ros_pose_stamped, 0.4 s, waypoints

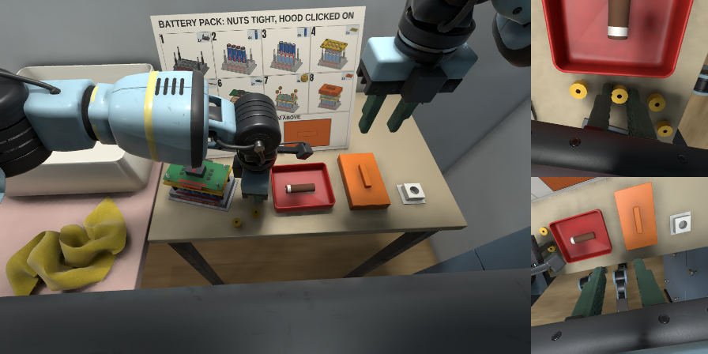R 447 -193 1021, 1 1 -100, 0 -100 -1, 35. L 447 -2 819, 1 0 -100, -99 14 -1, 19. Base. Head -3 58. Camera 183 -4 1298, 53 -3 -84, -5 -100 0
right_pose: {position: {x: 0.4468, y: -0.1932, z: 1.0211}, orientation: {x: -1.000, y: -0.002, z: -0.003, w: 0.003}}
right_gripper: {position: 0.0352}
left_pose: {position: {x: 0.4468, y: -0.0024, z: 0.8194}, orientation: {x: -0.656, y: 0.754, z: -0.002, w: 0.002}}
left_gripper: {position: 0.0188}
base: {forward: 0.0000, left: 0.0000, turn_left: 0.000}
head: {pan: -0.051, tilt: 1.006}

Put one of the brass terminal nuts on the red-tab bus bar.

right_pose: {position: {x: 0.4468, y: -0.1933, z: 1.0204}, orientation: {x: -1.000, y: -0.004, z: -0.008, w: 0.003}}
left_pose: {position: {x: 0.4468, y: -0.0024, z: 0.8794}, orientation: {x: -0.839, y: 0.544, z: -0.003, w: 0.003}}
left_gripper: {position: 0.0109}
base: {forward: -0.0005, left: 0.0002, turn_left: 0.000}
head: {pan: -0.050, tilt: 1.004}
